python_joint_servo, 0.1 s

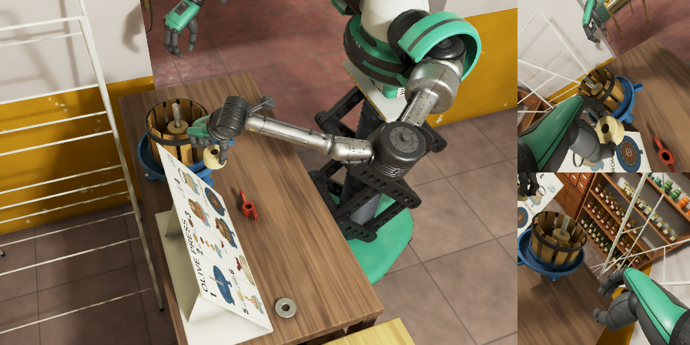R joints 66 61 -49 107 69 -73 20, 540 -239 233, 0 1 -100, 94 34 0, 26, tips 15 26 124, 24 67 125, 6 67 125, -10 40 66, -21 39 60. L joints 82 45 -67 79 103 -73 -44, 568 161 208, 0 0 -100, -29 96 0, 48, tips 15 -16 124, 23 -79 125, 6 -79 125, -10 -43 55, -22 -41 50. Torso joints 271. Base. Camera 759 940 1018, -25 -63 -74, -94 34 2
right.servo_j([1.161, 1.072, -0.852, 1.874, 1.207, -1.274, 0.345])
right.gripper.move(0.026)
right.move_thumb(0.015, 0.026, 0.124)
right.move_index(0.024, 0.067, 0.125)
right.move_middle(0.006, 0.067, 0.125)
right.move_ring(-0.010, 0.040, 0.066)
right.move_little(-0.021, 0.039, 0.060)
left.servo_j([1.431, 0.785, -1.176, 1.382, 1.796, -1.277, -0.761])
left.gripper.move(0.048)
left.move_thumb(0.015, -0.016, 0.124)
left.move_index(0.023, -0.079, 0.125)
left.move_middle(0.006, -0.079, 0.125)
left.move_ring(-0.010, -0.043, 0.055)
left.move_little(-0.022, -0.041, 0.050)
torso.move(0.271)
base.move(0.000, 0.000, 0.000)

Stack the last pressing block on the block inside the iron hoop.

right.servo_j([1.159, 1.072, -0.852, 1.873, 1.207, -1.273, 0.344])
right.move_index(0.023, 0.067, 0.125)
right.move_middle(0.006, 0.067, 0.124)
right.move_ring(-0.010, 0.041, 0.065)
left.servo_j([1.503, 0.683, -1.195, 1.364, 1.713, -1.248, -0.547])
left.gripper.move(0.033)
left.move_thumb(0.015, -0.027, 0.123)
left.move_index(0.023, -0.073, 0.125)
left.move_middle(0.006, -0.073, 0.124)
left.move_ring(-0.010, -0.042, 0.056)
